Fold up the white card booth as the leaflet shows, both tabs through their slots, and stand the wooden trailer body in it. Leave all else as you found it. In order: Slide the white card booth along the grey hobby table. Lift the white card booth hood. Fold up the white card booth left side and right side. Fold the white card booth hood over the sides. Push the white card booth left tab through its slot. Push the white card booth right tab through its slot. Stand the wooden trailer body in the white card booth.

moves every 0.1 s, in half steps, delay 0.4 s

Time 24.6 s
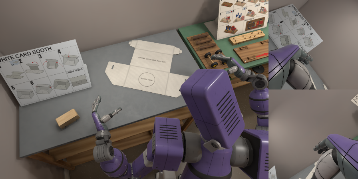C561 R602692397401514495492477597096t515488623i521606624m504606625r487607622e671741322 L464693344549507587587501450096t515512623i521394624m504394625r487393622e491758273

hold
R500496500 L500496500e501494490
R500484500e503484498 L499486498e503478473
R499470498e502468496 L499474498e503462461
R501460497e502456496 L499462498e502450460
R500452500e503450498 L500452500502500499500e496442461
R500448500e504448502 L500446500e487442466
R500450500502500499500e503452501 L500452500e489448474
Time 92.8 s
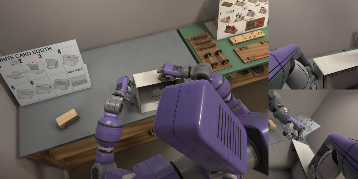C561 R528700384455588517418452530000t521544580i517549625m506544574r490540566e623712342 L492709381546577544519540410000t521456580i517453624m506457575r490460566e462713271

R498506504 L470476496501500506500i499495502
R496478505 L478442499500500521500i500498500
R512462509497506499500 L503426501502504531500i500502499
R552472518493520504500i500501500 L532438500503508529500
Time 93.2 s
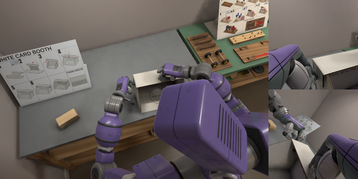C561 R528700384455588517418452530000t521544580i517549625m506544574r490540566e623712342 L491709380546577543519539410000t521456580i517452625m506457575r490460566e461712270

R582488526491532508500i500501500 L556454500503510526500
R591498528489538509500 L571472507502512524500i500498501
R589500529491538508500i500502501 L576484511503510521500i500498501
R589498529490536506500i500502501 L578492515504508519500
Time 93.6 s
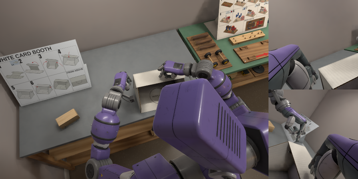C561 R533694386456588517420453536000t521544580i517547624m506544574r490540566e625710344 L490697380533584544509543410000t521456580i517454624m506457575r490460566e457706276

R591498528490536506500 L579498517503506517500
R589498529491536508500 L577500518503506517500
R588502528491536508500e525506463 L577500518506506518500
R585506527488536507500e516510463 L574504515505506516500
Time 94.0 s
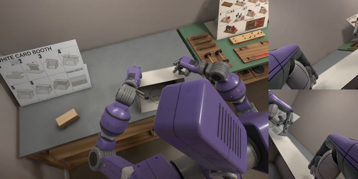C561 R552694393456587522436452560000t521544580i518547624m506544574r490540566e638710335 L506692383522587544495546411000t521456580i518452625m506457575r490460566e461705288

R571526523487530510500e508516458 L561514513504504514500
R541558515488518511500 L536532507502502508500
R516566507493508511500 L515542503
R505540501 L503542501
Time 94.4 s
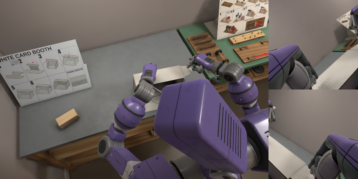C561 R572694399457586527458455579000t521544580i518547624m506544574r490540566e644711327 L522693386512588545485547413000t521456580i518452625m506457575r490460566e470704298

L500530500
hold
hold
L499516503i500502499
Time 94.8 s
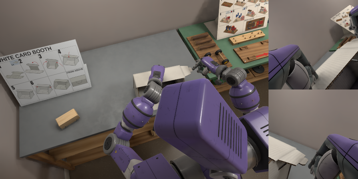C561 R577704401453584526469457584000t521544580i518548624m506544574r490540566e643716318 L527700388510588546483547414000t521456580i518452625m506457575r490460566e474708297

L499516503497500502500i500502499
R496500500
R487500498501500497500 Li501506498
R482502497 Li501505498
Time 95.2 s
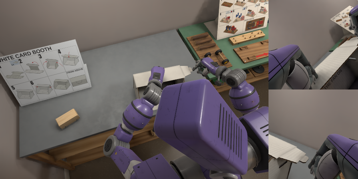C561 R577704401453585526469457584000t521544580i518548624m506544574r490540566e643716318 L527700387510588547483548414000t521456580i517451625m506457575r490460566e474708297

R485506497 Li501506498
R487508498498500504500 L500518504i500504499
R487512498497500506500i499501500 L502518503i501506498
R485516497494500510500 Li500503499
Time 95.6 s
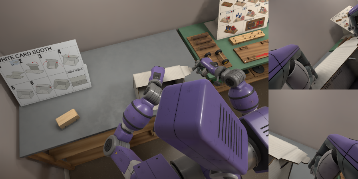C561 R575704400455585526468457584000t521544580i518547624m506544574r490540566e642716318 L527700387510588547482548414000t521456580i517451625m506457575r490460566e474708297

R483516498492500514500
R480512498489498518500 Li500501500
R483508498488498523500
R486504499484500528500i499503501 L498516501
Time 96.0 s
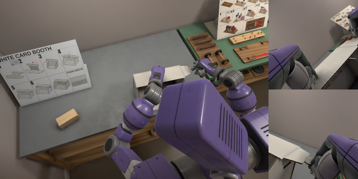C561 R574706400452584526470457585000t521544580i517546624m506544574r490540566e641717318 L527700388509588547483548414000t521456580i517453624m506457575r490460566e474708297

R490498499483500531500
R491494501483500531500i499504501
R489498502481500532500 L498516501
R487498501482500533500
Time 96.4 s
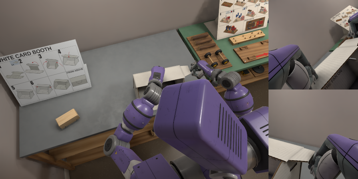C561 R570708399440578518476460588000t521544580i518546624m506544574r490540566e639720315 L527700388509588547483548414000t521456580i517452624m506457575r490460566e474708297

R487496501482500533500i499504501
R486494499481500532500e470518492
R486490499481500532500
R487490498486500527500i499505502
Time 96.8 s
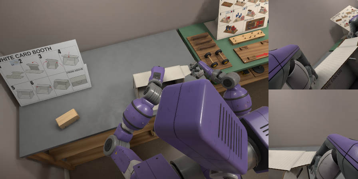C561 R567706399421561508485469594000t521544580i517546624m506544574r490540566e634723313 L527700388509588547482548414000t521456580i517452625m506457575r490460566e474708297

hold
R497500502i499505501
Ri499504501
Ri499503501
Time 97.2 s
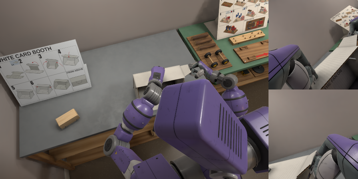C561 R564704398409542501491479597000t521544580i517547624m506544574r490540566e629726311 L527700387509588547482548414000t521456580i517452625m506457575r490460566e474708297

hold
Ri500499500
Ri500501500
Ri500499500
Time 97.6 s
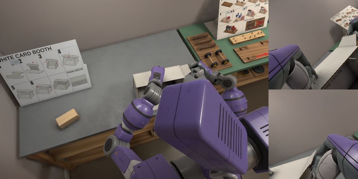C561 R564703398408540501492479597000t521544580i517550625m506544574r490540566e628727311 L527700387509588547482548414000t521456580i517452625m506457575r490460566e474708297

hold
Ri500499500
hold
Ri500499500
Ri500498499
hold
R505504501503500494500i500498499
R524512505510500481500i500502501
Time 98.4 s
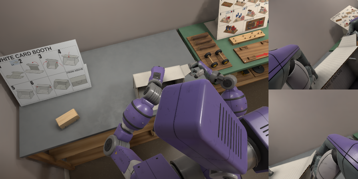C561 R564703398409541501491479597000t521544580i517550625m506544574r490540566e628726311 L527700388509588547482548414000t521456580i517452625m506457575r490460566e474708297

R540508509515500470500 Li500502499
R548492511519500468500i500501500
R537472508519500468500i500497499 Li500501499
R511452503518500467500i500498499 Li500502499
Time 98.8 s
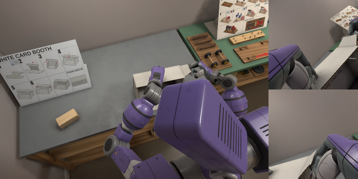C561 R566705398411546502490477597000t521544580i517549625m506544574r490540566e631726311 L527700387510588547482548414000t521456580i517452625m506457575r490460566e474708297

R485450497518500467500i500498500 L498516501
R463472492518500467500i500499500
R463506492514500473500 Li500501499
R479536496510500485500i500501500
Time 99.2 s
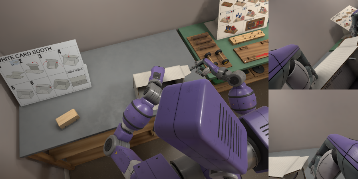C561 R574700400425565510483467593000t521544580i517548624m506544574r490540566e639720316 L527700388509588547482548414000t521456580i517452624m506457575r490460566e474708297

R490552499
R485554497499500498500i500501500 Li500501499
R479544496 Li500501499
R477528497 Li500500499
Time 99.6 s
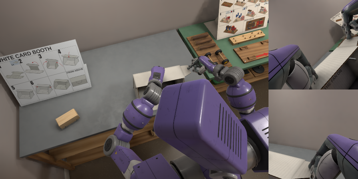C561 R568700399438577518476460589000t521544580i517547624m506544574r490540566e639718320 L527700388510588547482548414000t521456580i517452624m506457575r490460566e474708297

R477514497 Li500499500
R477510497
R482506497 Li500498500
hold
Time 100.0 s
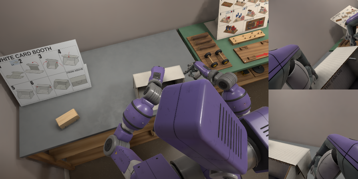C561 R565709398439577518476461589000t521544580i518546624m506544574r490540566e637721316 L527700388509588547482548414000t521456580i517452624m506457575r490460566e474708297

Li499497500
Ri499503501
Li499496501
R513500502i499504501
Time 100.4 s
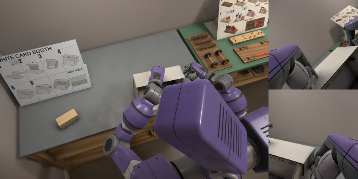C561 R562710397439577518476461589000t521543580i518546624m506544574r490540566e635722316 L527700387509588547482548414000t521456580i517452624m506457575r490460566e474708297

R548496507e531488486 Li499496501
R563492509 L500498500i499496501
R538494506i500502501 L501462497i499495501
R513496502502498499500 L481440488499496498500
R508492498507496496500 L441454474499490494500i500499500
R508488493509494495500 L411478466499486491500i500501500e446494455
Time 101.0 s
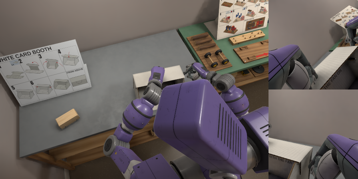C561 R568709398439577518476461589000t521544580i517546624m506544574r490540566e640720314 L527700387510588547482548414000t521456580i517451625m506457575r490460566e474708297

R509486492509492492500 L401486465500484488500e444496443
R510486494509492492500 L402486467500482488500e450496441
R511484496509492492500 L401488465498480489500e453494439
R511484496509492492500 L401488465499482491500
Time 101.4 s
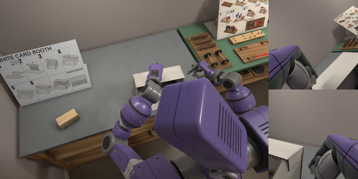C561 R572707398440578519474459587000t521544580i517548625m506544574r490540566e643718313 L519691383510588546488547413000t521456580i517452625m506457575r490460566e467705295

R510486494509492492500 L400488468499482491500
R510486494509492492500 L402488467498482489500
R511486496510492494500 L401490465498482489500
R510486494509494495500 L404496466499482491500
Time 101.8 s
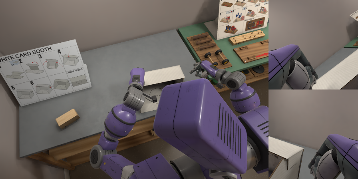C561 R575704397443580521466454582000t521544580i517548625m506544574r490540566e647715314 L498688376511587548504548412000t521456580i517452625m506457575r490460566e457703281

R510486494508494493500 L402504467499482491500
R510486494509492492500 L399512466498482489500
R510488494509492492500 L405522467498482489500
R511486496509492492500 L407530468499482491500
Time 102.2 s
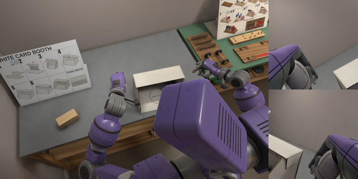C561 R577701396446581524459450576000t521544580i517548625m506544574r490540566e650712314 L477685368511587549519546413000t521456580i517452625m506457575r490460566e450701267

R511486496509492492500 L407538468499484491500
R511486496508492493500 L407542468499484491500
R510486494508492493500 L410544469499482491500
R510486494509492492500 L410544469499482491500
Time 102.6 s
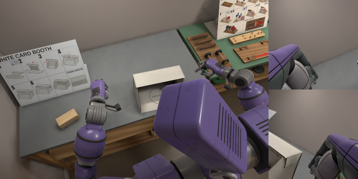C561 R579698394449582527452448570000t521544580i517548625m506544574r490540566e654709314 L455689361511586550534544417000t521456580i517452625m506457575r490460566e447699252

R510486494510492494500 L410544469499484491500
R510486494510492494500 L407544468499482491500
R510486494509492492500 L409542467499482491500
R510486494508494493500 L412542468499484491500
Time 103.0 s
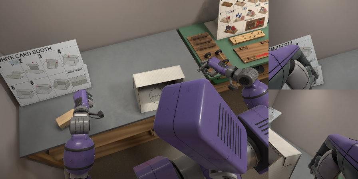C561 R582695393452583529445446564000t521544580i517548625m506544574r490540566e656707313 L436698354511585551547541422000t521456580i517452625m506457575r490460566e448699241

R510486494508492493500 L410544469499484491500
R509490495508494493500 L428534475499486494500
R506494499 L462518487
L489504497500496500500
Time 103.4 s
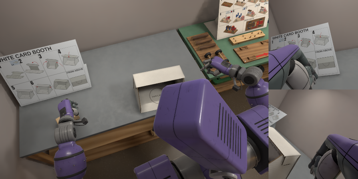C561 R584692392455583533439444556000t521544580i517548625m506544574r490540566e658705313 L416707346511584553559537428000t521456580i517452625m506457575r490460566e449698236

hold
hold
Lt500500502i500498501
Lt500500513i499485504m500499509r500501504
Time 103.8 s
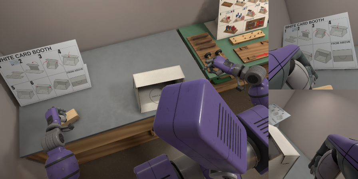C561 R586690391456583535435444552000t521544580i517548625m506544574r490540566e659704313 L403713342511584553566534433000t521456580i517452625m506457575r490460566e449698236

Lt497515535i500471504m499492529r499500523
Lt495542542i502454501m498465546r498475549
Lt495553528i504458497m498446539r498448550
Lt497542508i504473495m499452519r498436529
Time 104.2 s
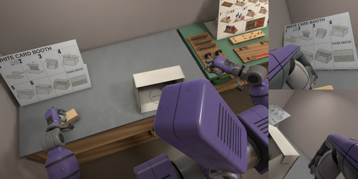C561 R586690392456583535435444552000t521544580i517548625m506544574r490540566e659704313 L403713342510584553566534434000t521455584i517448626m506457577r490460567e449698236

Li503488497m500473503r500461507
Lt500507498m500486500r500480498
Lm500492500r500492499
hold
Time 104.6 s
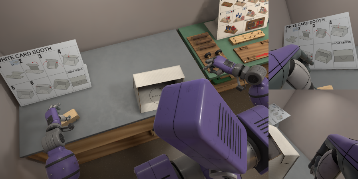C561 R586690392456583535435444552000t521544580i517548625m506544574r490540566e659704313 L404713342510584553566534433087t515505625i520398625m504408626r488414623e449698236

L500502500t500496501i500501500m500500499r500501500
L500524500t500491501i500506501m500507500r500508500
L500556500t500491501i500511501m500512500r500512500
L500566500t500494500i500507500m500512500r500511500
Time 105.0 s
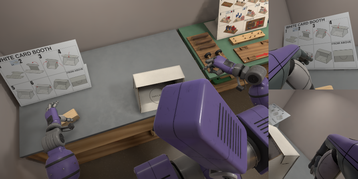C561 R586690392456583535435444552000t521544580i517548625m506544574r490540566e659704313 L404713342510584553566534433096t515512623i521394624m504394626r488393622e449698236

L500558500t500495500i500505500m500505500r500504500
L500550500t500497500r500503500
L500544500t500487501i500508501m500503500
L500532500t500498500i500503500m500502500
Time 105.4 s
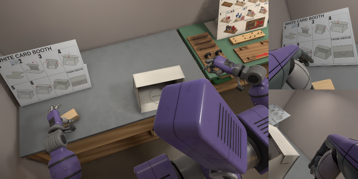C561 R586690392456583535435444552000t521544580i517548625m506544574r490540566e659704313 L404722342510584553566534433082t515502624i521404625m504405625r488405622e451702237

L500514500t500491500i500505500m500503500
Lt500504500i500499500m501500500
hold
Li500498500
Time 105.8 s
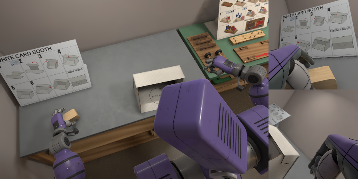C561 R586690392456583535435444552000t521544580i517548625m506544574r490540566e659704313 L404731342510584553566534433069t515494625i521410626m504408625r488407622e454705237

hold
Lm499500500
L499498498
hold
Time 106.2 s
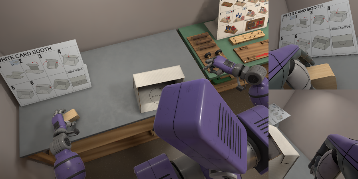C561 R586690392456583535435444552000t521544580i517548625m506544574r490540566e659704313 L404731342510584553566534433073t515497625i521409626m505409625r488408622e454705237

hold
Lt500501500m500501500
Lt500496500i500506500m500507500r500506500
Lt500491500i500511500m500512500r500511500
Li500511500m500512500r500511500
Lt500491500i500511500m500512500r500511500
Lt500491500i500505500m500505500r500510500
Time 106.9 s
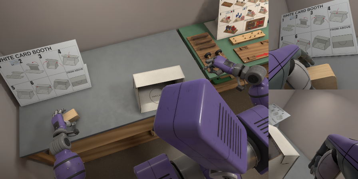C561 R586690392456583535435444552000t521544580i517548625m506544574r490540566e659704313 L403731342510584553566534433072t515497625i521410626m504410625r488409622e454705237

Lt500504500i500505500m500505500r500505500
Lt500499499i500502499m500501499r500501500
Lt500480497i499511498m500506498r500503499
Lt502461490i499518495m501509497r500506499
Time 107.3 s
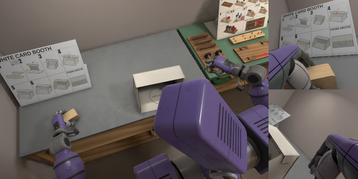C561 R586690392456583535435444552000t521544580i517548625m506544574r490540566e659704313 L403731342510584553566534433050t515488625i521423626m504423625r488422622e454705237

Lt503455486i499523494m501512497r500507498
Li500524494
Lt503455485i500527492m500516496r500507499
Lt502457486i500527493m500515496r501506499
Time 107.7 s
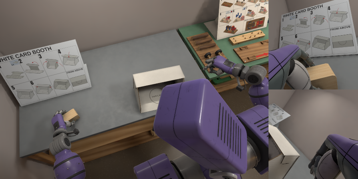C561 R586690392456583535435444552000t521544580i517548625m506544574r490540566e659704313 L403731342510584553566534433046t516486624i521425625m504426625r488425622e454705237

Lt502461488i499524494m500513497
Lt501466491i499519496m501511498r500504499
Lt500472494i499516497m501509498r500503500
Lt499478496i500513498m500507499
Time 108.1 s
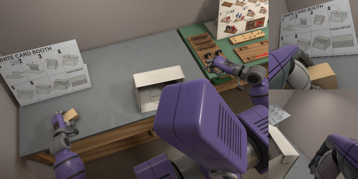C561 R586690392456583535435444552000t521544580i517548625m506544574r490540566e659704313 L403731342510584553566534433044t516486625i521427625m504427625r487427621e454705237

L500502500t499482497i500511498m500506498r500502500
Lt498485498i500509499m500505499
hold
Lt499478496i500513497m500507498r500503499
Lt499470493i500517495m501509497r501504499
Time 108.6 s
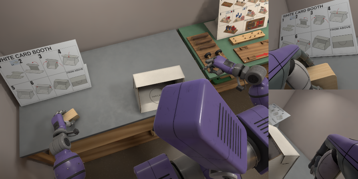C561 R586690392456583535435444552000t521544580i517548625m506544574r490540566e659704313 L403731342510584553566534433045t516487625i521426626m504427626r488426622e454705237

L502494499t500468492i500518495m501510497
L502470499t500466491i500519495
L509444504500502500500t501464490m500510497r500504499
R500500500 L535436508500508500500t501465491
L559438514500514500500t501468492i499518496m500512497r500504499
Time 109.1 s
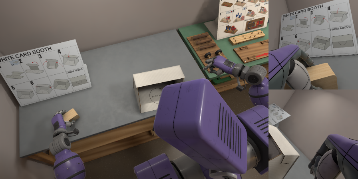C561 R586690392456583535435444552000t521544580i517548625m506544574r490540566e659704313 L404731342510584553566534433045t515487624i521427625m504427625r488427621e454704237

L580448518500518500500t501471493i499517496m500511497
L591452521500520500500t501474495i500515497m500510498r500503500
L591456521500520500500t501477496i500513497m500508498
L592456523500520500500t500480497i500511498m500507498r500502500
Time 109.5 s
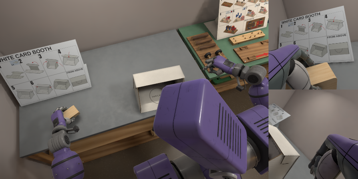C561 R586690392456583535435444552000t521544580i517548625m506544574r490540566e659704313 L409720343512584553564534431042t515485624i521428625m504428625r488427621e452702236

L594456522502520499500t500482497i500509498
L595454521502522499500t501483498m500506499
L595456521499522498500t501480497
L592456523499520498500t501477496i499511498m501507498r500503499
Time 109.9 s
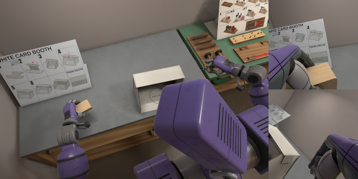C561 R586690392456583535435444552000t521544580i517548625m506544574r490540566e659704313 L431709348520584550552534422043t515486624i521428625m504428625r488427622e450700236

L592454523500520500500
L593456520500520500500t502476496
L594458519502522499500t502477496m500507498r500502500
L594462519502522499500
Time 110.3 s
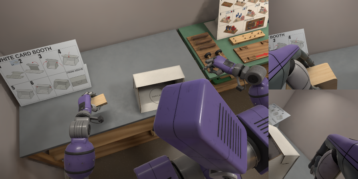C561 R586690392456583535435444552000t521544580i517548625m506544574r490540566e659704313 L452699353528584546540534415043t514486624i521429625m504428626r488428622e448699242

L600466513500526500500
L601474506500530500500
L601484499499532498500e514512552
L603492494499536498500
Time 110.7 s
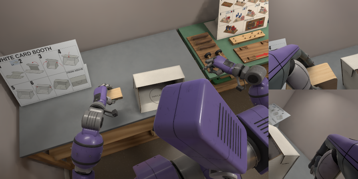C561 R586690392456583535435444552000t521544580i517548625m506544574r490540566e659704313 L472690358534584542526534410043t515486625i521428625m504428626r487428622e447698253

L606496492502538499500t501478496
L603498491502536499500
L604498488500538500500
L602504489500536500500
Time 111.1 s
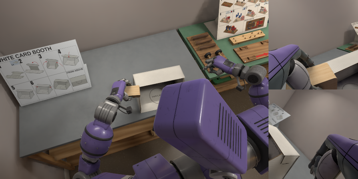C561 R586690392456583535435444552000t521544580i517548625m506544574r490540566e659704313 L495687358543584532503533406043t515486625i521428625m504429626r487428622e449700265

L594522494499528498500
L582544501499516498500
L557572511500498500500
L532592516500482500500
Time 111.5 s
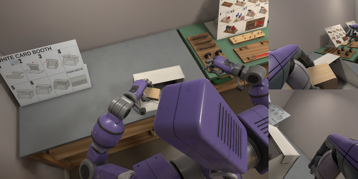C561 R586690392456583535435444552000t521544580i517548625m506544574r490540566e659704313 L518687355550584519478534409043t515486625i521428625m504429626r487428622e454702277

L520602518502476499500
L518604519502474499500
L516602519500474500500
L515592517500476500500
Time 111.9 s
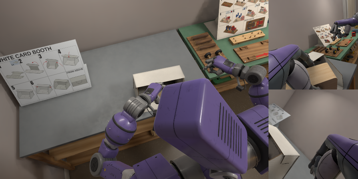C561 R586690392456583535435444552000t521544580i517548625m506544574r490540566e659704313 L531701357551584518477533409043t515486624i521428625m504429626r487428622e463711277

L506550510501486502500
hold
L497500499500498500500
L499500498
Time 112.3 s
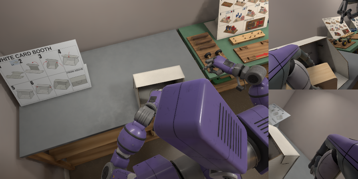C561 R586690392456583535435444552000t521544580i517548625m506544574r490540566e659704313 L535722361547584527493534406043t515486624i521428625m504429626r487428622e474722268

hold
L500502507500496500500
L493506527500482500500
L489508545500470500500
